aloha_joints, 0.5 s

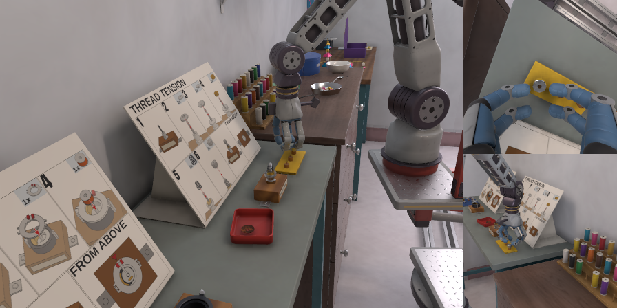R joints -18 9 125 0 46 -88, 699 124 32, 0 0 -100, -27 96 0, 26, tips 19 -21 131, 18 21 131, -18 21 130, -18 -21 131. Torso joints 276. Base. Camera 729 1150 484, 12 -90 -41, -99 -10 -7
[-0.312, 0.160, 2.189, 0.002, 0.796, -1.534, 0.20, 0.019, -0.021, 0.131, 0.018, 0.021, 0.131, -0.018, 0.021, 0.130, -0.018, -0.021, 0.131, 0.276, 0.000, 0.000, 0.000]

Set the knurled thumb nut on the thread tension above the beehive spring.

[-0.312, 0.185, 2.208, 0.002, 0.750, -1.531, 0.20, 0.019, -0.021, 0.131, 0.018, 0.021, 0.131, -0.018, 0.020, 0.130, -0.018, -0.020, 0.130, 0.276, 0.000, 0.000, 0.000]
